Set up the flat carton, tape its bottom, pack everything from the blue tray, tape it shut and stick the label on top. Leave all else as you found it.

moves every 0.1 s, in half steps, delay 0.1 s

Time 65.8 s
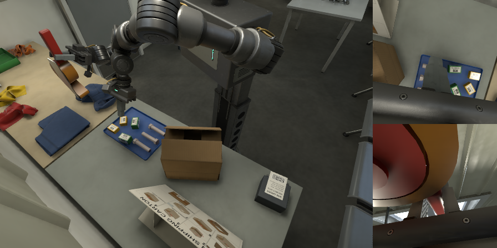C551 R365600421451453426580509441022e411636534 L424648382476591467419500559000e478551370

R501498494 B500500468
R503496494 B500500478
L504500496 B500500488
R503496494 B498500499
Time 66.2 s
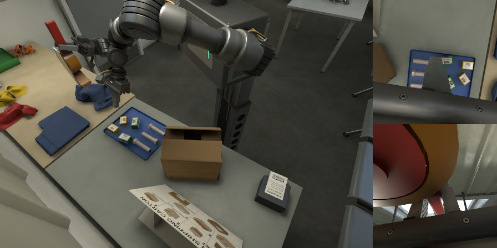C551 R362600438444453431574509433022e419636546 L417648393473591470425500566000e470551376

B494500512
L502498496 B488499526
R507494495 L506496497 B481499539
B474499550
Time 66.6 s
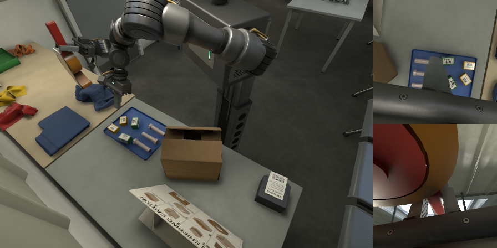C551 R364600434446454430576509436022e418636543 L421648390474591469423500564000e475551375

B469498559
R510494499 L508496499 B466498567
R504496498500498500500 B462497573
R502498500 B461497575
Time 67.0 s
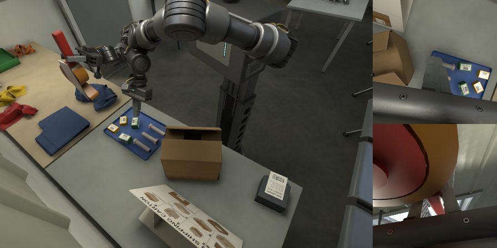C551 R386600406461453420587509452022e416636521 L449648375480591464412500548000e509550370

B461497576
R504496502 L504498502 B463497573
B464497570
B468498562
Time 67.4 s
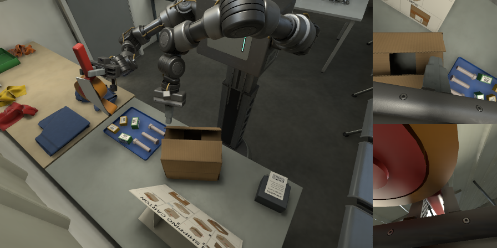C551 R411600384478454414595509471022e417636506 L480648366488591461404500529000e535550373

B472498554
R496498504 L496500502 B478499544
B485499531
R494500501 B492499517
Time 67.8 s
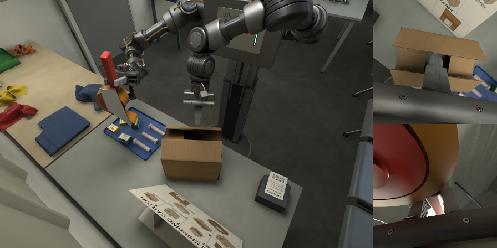C551 R436599371493453412599509487022e421636491 L506647364494591460401500513000e559550379

L494502499
R494502499
hold
L502500502
